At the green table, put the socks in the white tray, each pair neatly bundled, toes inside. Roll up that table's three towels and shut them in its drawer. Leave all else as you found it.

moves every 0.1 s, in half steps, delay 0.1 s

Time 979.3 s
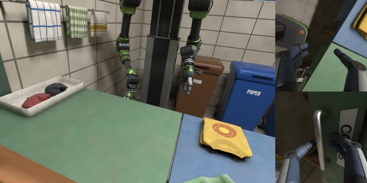C525 R486644479469554422480416450039t500475645i512531648m488532647e473556583 L578591458500598482500482402069t500544645i512458647m488458647e612541564

R514474536i500501501m500500501
R517472541i500493499m500492499
R517470545502500499500i500490498m500491498 L500500500
R518468545504500498500m500492498
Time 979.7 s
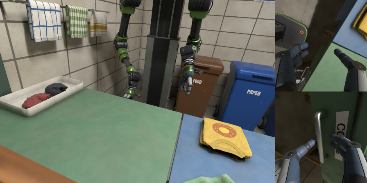C525 R489640485469555422480416449035t500475645i512528648m488528647e466553586 L578591458500598482500482402069t500544645i512458647m488458647e612541564

R516470544506500499500i500495499
R516470539508500498500m500498500
R511478530
R508484520504500498500i500499500
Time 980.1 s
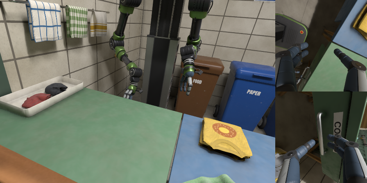C525 R491635492470558424479418446031t500475645i512524647m488524646e459551587 L578591458500598482500482402069t500544645i512458647m488458647e612542564

hold
hold
hold
hold
R503494505504500498500t500491500i500509500m500509500
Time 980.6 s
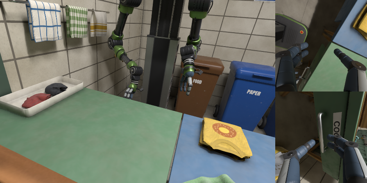C525 R492635493470558425478419446031t500475645i512523647m488523646e457550587 L578591458500598482500482402069t500544645i512458647m488458647e612542564

R504490512505500497500t500483500i500517500m500517500
R505478527512500496500t500482500i500519500m500518500
R505466540517500494500
R506454551522500491500
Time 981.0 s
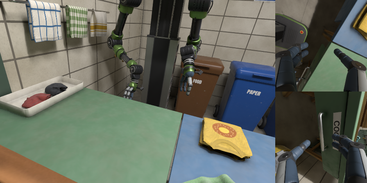C525 R492632497471563428477422442065t500458645i512541647m488540647e455549589 L578591458500598482500482402069t500544645i512458647m488458647e612542564

R503448555524500490500
R498444553527500491500i500501500
R494442550529500490500
R490440546529500490500
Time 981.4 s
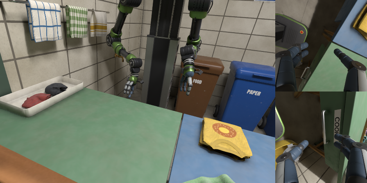C525 R492623505475574438473433431069t500456645i512543647m488542647e454545595 L578591458500598482500482402069t500544645i512458647m488458647e612542564

R487438545529500487500
R483438540528500488500
R481440537528500488500
R484452526522500491500
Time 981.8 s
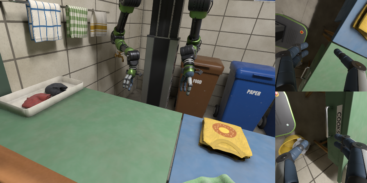C525 R490614513480584450469446422069t500456645i512543647m488542647e463542605 L578591458500598482500482402069t500544645i512458647m488458647e612542564

R489466517515500494500
hold
hold
R498498501
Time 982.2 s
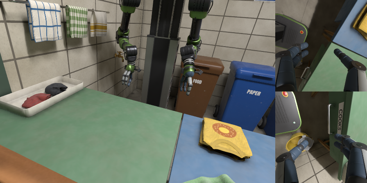C525 R488610515483588456468452418069t500456645i512543647m488542647e470541608 L578591458500598482500482402069t500544645i512458647m488458647e612542564

hold
hold
hold
hold
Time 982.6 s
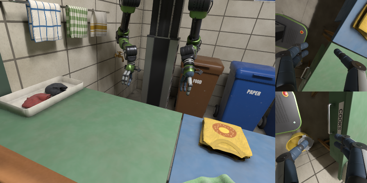C525 R488610515483588456468453418069t500456645i512543647m488542647e470541608 L578591458500598482500482402069t500544645i512458647m488458647e612542564

hold
hold
hold
hold
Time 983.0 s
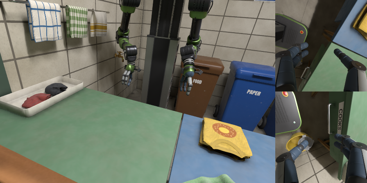C525 R488610515483588456468452418069t500456645i512543647m488542647e470541608 L578591458500598482500482402069t500544645i512458647m488458647e612542564

done
